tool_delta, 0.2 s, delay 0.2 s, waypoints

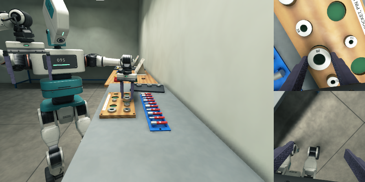R -483 141 631, 0 100 0, -81 0 -58, 128. L -62 316 906, 0 100 0, -97 0 25, 58. Base. Camera 367, 1 29 96, 100 -2 0

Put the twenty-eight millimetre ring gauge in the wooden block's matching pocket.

R500500500 L500501509500500500490
